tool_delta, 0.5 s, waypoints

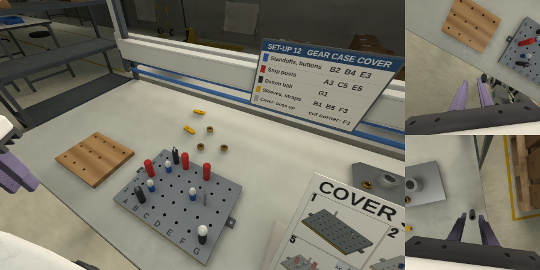R 649 429 111, 1 100 0, 63 -1 -77, 37. L -390 337 210, 0 100 0, 99 0 12, 27. Base. Camera 500, 0 67 74, 100 0 0

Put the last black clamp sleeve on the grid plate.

R501500518501499500500 L500500500 B500500500
